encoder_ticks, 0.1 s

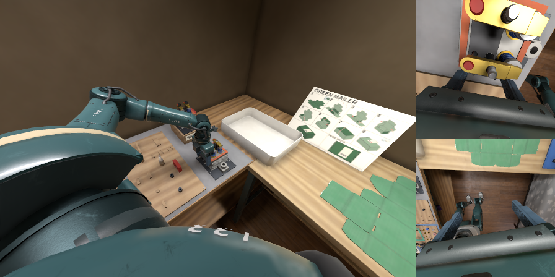R joints -13 131 40 98 -46 102 -148, 367 -310 493, 0 0 -100, 0 -100 0, 110. L joints 79 63 -105 99 -99 66 23, 429 343 53, 0 0 -100, -26 -96 0, 69. Torso joints 477. Base. Head 38 42. Camera 95 51 582, 59 46 -67, 62 -79 0
1898,3541,2502,3165,1521,3204,370,110,2944,2765,849,3169,919,2796,2307,69,477,0,0,2048,2481,2527

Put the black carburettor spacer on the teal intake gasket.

1898,3541,2502,3164,1521,3203,369,110,2947,2767,852,3172,919,2798,2305,69,477,0,0,2048,2479,2526
